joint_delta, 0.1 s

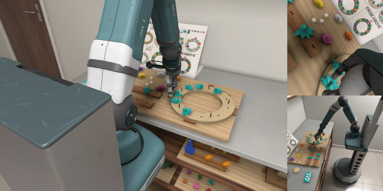R joints -7 26 124 5 -11, 508 62 92, -20 -14 -97, 94 27 -23, 16, tips 15 25 125, 15 69 125, 6 43 74. Torso joints 642. Base. Camera -195 -259 595, 69 46 -56, 54 -84 -3

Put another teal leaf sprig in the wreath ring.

R430533437530550499t500500500i500499500m500500501 B500500500
